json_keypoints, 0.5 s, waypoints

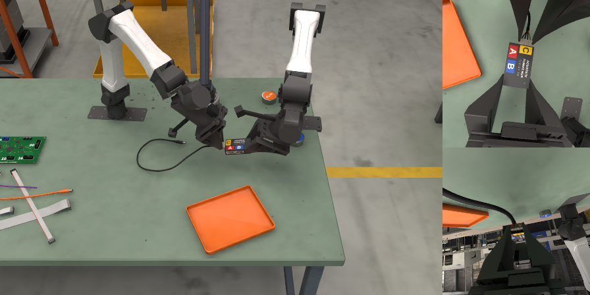R 270 73 87, 0 74 -68, -100 2 2, 23. L 279 157 100, -3 -44 -90, -100 3 2, 44. Camera 1179 157 988, -70 -6 -71, -8 100 -1
{"right": {"points": [269.8, -15.7, 168.0, 291.5, 72.1, 86.2, 248.2, 73.0, 87.1]}, "left": {"points": [282.4, 209.3, 208.1, 246.3, 157.6, 101.0, 310.7, 156.0, 99.5]}}

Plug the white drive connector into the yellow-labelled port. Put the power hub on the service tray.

{"right": {"points": [271.9, -17.3, 167.5, 290.5, 72.0, 87.2, 251.8, 72.2, 87.7]}, "left": {"points": [282.9, 209.2, 208.5, 249.3, 156.6, 101.7, 308.9, 155.5, 100.2]}}
